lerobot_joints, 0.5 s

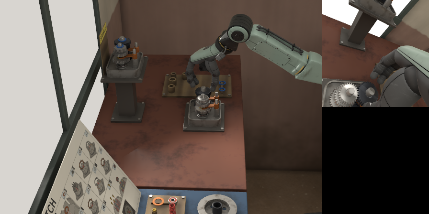R joints -16 -1 123 -15 -87 22, 530 94 128, 0 0 -100, 99 -17 0, 53, tips 19 20 149, 31 92 150, 9 92 150, -13 49 75. Torso joints 757. Base. Camera -75 1550 1079, 39 -74 -55, -90 -44 -5
{"j1.pos": -16.4, "j2.pos": -1.3, "j3.pos": 122.5, "j4.pos": -15.5, "j5.pos": -87.4, "j6.pos": 22.2, "grip.pos": 46, "thumb_x.pos": 18.9, "thumb_y.pos": 20.3, "thumb_z.pos": 148.6, "index_x.pos": 30.9, "index_y.pos": 92.2, "index_z.pos": 150.4, "middle_x.pos": 8.6, "middle_y.pos": 92.0, "middle_z.pos": 150.1, "ring_x.pos": -13.4, "ring_y.pos": 48.9, "ring_z.pos": 75.1, "t1.pos": 757.3, "forward.pos": 0.0, "left.pos": 0.0, "turn_left.pos": 0.0}

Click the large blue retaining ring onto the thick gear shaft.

{"j1.pos": -16.5, "j2.pos": -1.0, "j3.pos": 123.0, "j4.pos": -15.5, "j5.pos": -88.3, "j6.pos": 21.9, "grip.pos": 49, "thumb_x.pos": 19.0, "thumb_y.pos": 11.6, "thumb_z.pos": 150.1, "index_x.pos": 28.0, "index_y.pos": 102.5, "index_z.pos": 151.9, "middle_x.pos": 7.1, "middle_y.pos": 77.1, "middle_z.pos": 141.1, "ring_x.pos": -13.3, "ring_y.pos": 48.5, "ring_z.pos": 79.5, "t1.pos": 757.3, "forward.pos": 0.2, "left.pos": 0.0, "turn_left.pos": 0.0}
